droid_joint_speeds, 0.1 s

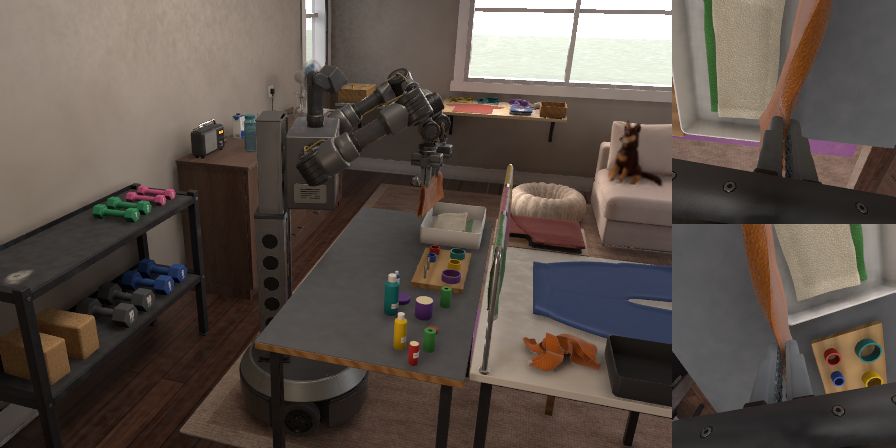R joints 124 0 -107 97 -68 31 118, 472 0 236, 0 0 -100, 94 -35 0, 6. L joints 124 16 -116 98 -70 30 59, 527 144 236, 0 0 -100, -94 35 0, 5. Torso joints 653. Base. Camera 227 -2155 906, -4 93 -36, 100 5 1

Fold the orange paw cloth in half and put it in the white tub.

[0.00, 0.01, -0.01, 0.00, 0.00, 0.00, -0.01, 0.93, 0.00, -0.02, 0.00, -0.02, 0.00, 0.01, 0.00, 0.96, 0.000, 0.000, 0.000, 0.22]
